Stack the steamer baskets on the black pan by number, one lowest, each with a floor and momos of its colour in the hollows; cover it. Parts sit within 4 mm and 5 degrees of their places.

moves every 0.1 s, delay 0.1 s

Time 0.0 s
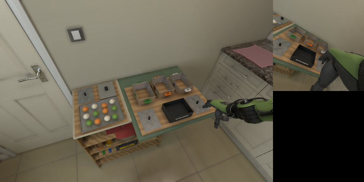C548 R595648341500600500489500599096t515488623i521606624m504606625r487607622e616540278

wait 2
Ri501500500r500489501
Ri502500500m501500500r500458494
Rm502500500r502437467
Rm502500500r503451448
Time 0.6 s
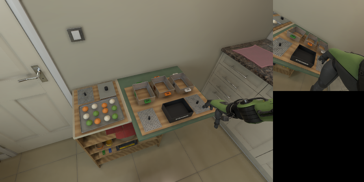C548 R595648341500600500489500599096t515488623i523605624m505606625r489548601e616540278

Ri501500500r502480459
Rr501497481
Rr500499493
Rr500500495
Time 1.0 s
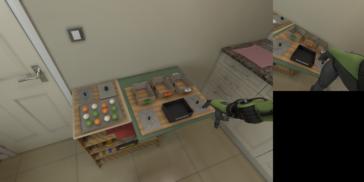C548 R595648341500600500489500599096t515488623i524605624m506606625r490539570e616540278

B503500504
Rr500501498 B510500514
B520501529
R498501504 B530501545
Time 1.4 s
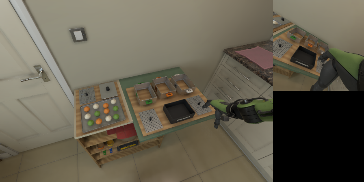C547 R595647342500600501489499599096t515488623i524605624m506606625r490540566e616541280

B538502556
R497501504 B545503565
B550503572
B552503574
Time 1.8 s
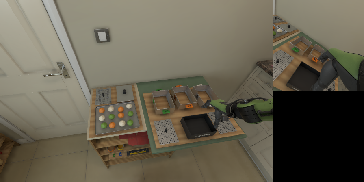C548 R594648341500600500489500599096t515488623i524605624m506606625r490540566e616540278

B552504575
B550504574
B546503566
B540502555
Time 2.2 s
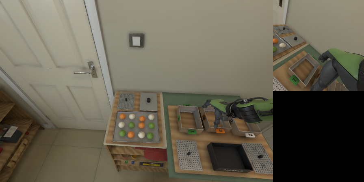C548 R595648341500600500489500599096t515488623i524605624m506606625r490540566e618540273

B532502546
B523501534
R501499497 B513501519
hold
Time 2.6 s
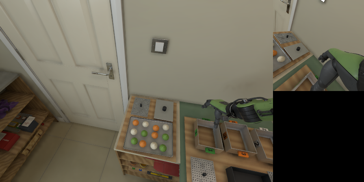C548 R595648341500600499489501599096t515488623i524605624m506606625r490540566e617540277

R502499497
hold
hold
hold
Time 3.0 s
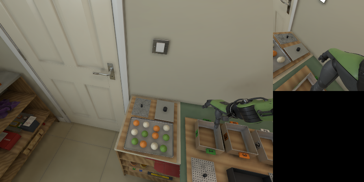C548 R595648341500600500489500599096t515488623i524605624m506606625r490540566e616540279

R499504496500501500500t500503501i500494501m500497500 B500500500
R501507487501502501500t500511501i500485501m500488500
R503512476504506503500t500512501i500486500m500488500
R504515470506510505500t500512500i500489500m500488500
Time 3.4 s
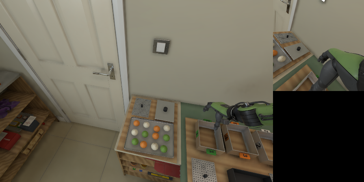C548 R596651335497600503495496600078t515499624i524590625m506595625r490540566e620545271

R504517471507514504500t500511500i500488500m500488500
R503516476507517502500t500513500i500487500m500488500
R503515481506519501500t500513500i500488500m500488500
R505515485505519500500t500511500i500488500m500488500
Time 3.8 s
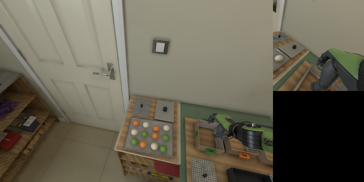C548 R597657326496599513517488598051t515513624i524576625m506581625r490540566e625566247

R507514489503519500500t500510500i500488500m500488500
R508513491502519500500t500509500i500495500m500488500
R509512494501519500500t500510500i500495500m500495500
R510511497501520499500t500506500m500495500
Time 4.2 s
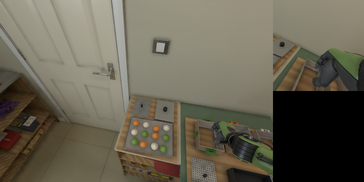C548 R601663322501599517546485587025t515526625i524565626m506567625r490540566e620584234

R510510500500520499500t500504500i500497500m500496500
R510509501499519500500t500503499i500498499m500498499
R511509502499519500500t501511497i499494498m500495498r500500498
R511508504498519500500t500503499i500498499m500498499r500501500
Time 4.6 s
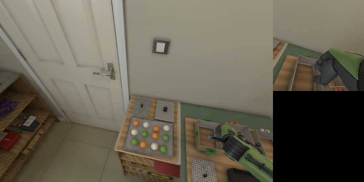C548 R605667322505599515566485574016t515532623i523561625m506563624r490540565e612599230

R511508505497519500500t500507498i500496499m500495499r500500499
R511507506497519500500t501511497i499495499m500494498r500500497
R512506506497520501500i499495499r500500497
R512506506496520501500t499492503i501506502m500505502r500500502
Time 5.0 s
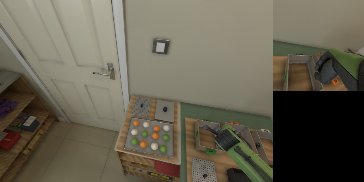C548 R610671324507599508586490550000t516543621i523556623m506556622r490540562e603611235

R512506506496519501500
R511506506496518502500t499489503
R511505506495518502500
R512505506495519502500
